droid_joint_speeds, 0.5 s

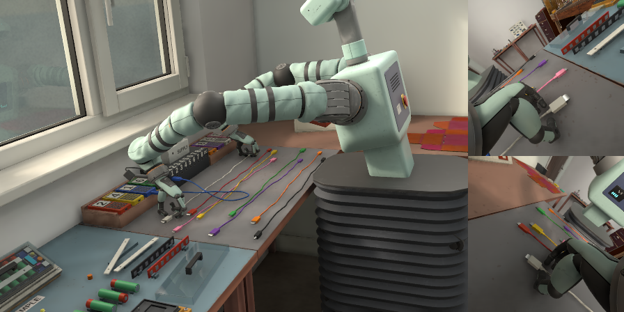R joints 99 32 -99 60 -100 123 5, 517 -139 -2, 1 -17 -99, -100 0 -1, 5, tips 15 26 91, 15 52 92, 5 37 62. L joints 97 60 -113 63 -102 118 -22, 515 408 -2, 2 17 -98, 100 0 2, 13, tips 14 -21 91, 14 -57 92, 5 -37 62. Torso joints 158. Base. Camera -239 1489 573, 43 -85 -30, -90 -42 -8

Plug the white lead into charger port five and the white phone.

[-0.01, 0.01, 0.00, 0.02, 0.00, -0.01, 0.01, 1.00, 0.000, 0.003, -0.002, 0.001, -0.012, -0.001, 0.000, 0.000, 0.000, 0.00, 0.00, 0.00, -0.01, 0.00, 0.00, -0.01, 0.87, 0.003, -0.008, -0.004, 0.000, 0.005, -0.002, 0.000, 0.000, 0.000, 0.000, 0.000, 0.000, 0.000]
